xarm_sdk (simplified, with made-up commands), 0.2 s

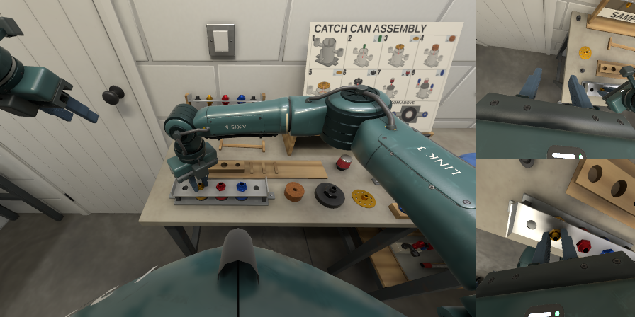R 407 109 58, 0 0 -100, 60 -80 0, 20. L 442 347 263, 49 -4 -87, -10 -100 -1, 50. Base. Head 0 46. Camera 110 -1 470, 70 0 -72, 0 -100 0
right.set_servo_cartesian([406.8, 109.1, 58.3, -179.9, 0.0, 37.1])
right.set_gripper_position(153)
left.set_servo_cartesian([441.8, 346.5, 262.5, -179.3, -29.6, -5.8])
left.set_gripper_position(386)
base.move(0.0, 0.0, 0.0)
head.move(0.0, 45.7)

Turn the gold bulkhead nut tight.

right.set_servo_cartesian([408.0, 110.1, 58.4, -179.9, 0.0, 9.1])
right.set_gripper_position(0)
left.set_servo_cartesian([441.9, 347.0, 262.6, -179.3, -29.6, -5.8])
base.move(-0.2, 0.0, 0.0)
head.move(-0.1, 45.7)
